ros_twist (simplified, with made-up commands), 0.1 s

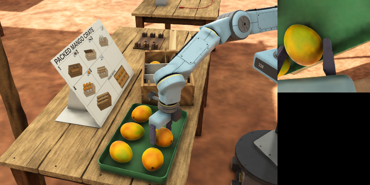R 753 181 44, 1 -2 -100, -88 -47 0, 72. Camera 1093 902 708, -27 -80 -54, -94 35 -4

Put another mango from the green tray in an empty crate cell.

twist: {linear: {x: 0.008, y: 0.001, z: -0.002}, angular: {x: 0.00, y: 0.00, z: 0.00}}
gripper: {position: 0.072}
